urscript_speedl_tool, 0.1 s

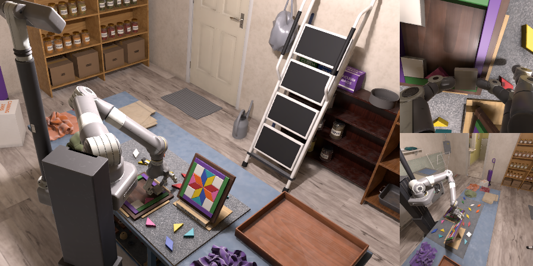R -136 1370 1463, 0 100 1, 63 -1 77, 41, tips 0 -35 158, 30 106 171, 0 29 160, -30 106 171. Base. Camera 1435, 3 57 82, 100 -6 0

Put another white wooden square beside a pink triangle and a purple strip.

speedl(in_tool([0.000, -0.022, 0.012, 0.00, 0.00, 0.00]), a=5)
rq_move(212)
set_thumb([0.000, 0.000, 0.000])
set_index([0.000, 0.000, 0.000])
set_middle([0.000, 0.000, 0.000])
set_ring([0.000, 0.000, 0.000])
set_base([0.000, 0.000, 0.00])
